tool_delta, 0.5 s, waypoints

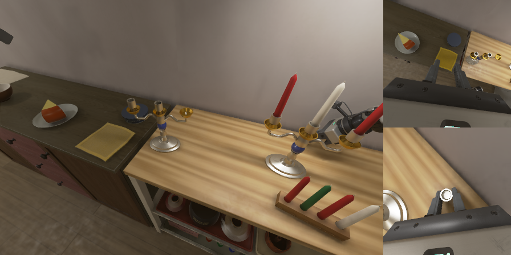R 463 455 435, -35 83 44, 78 0 62, 24. L -403 78 363, 15 83 54, 96 -1 -27, 36. Base. Head -5 43. Camera 484, 0 68 74, 100 0 0

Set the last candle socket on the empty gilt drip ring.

R521500468500500500476 L500500500 B500500500
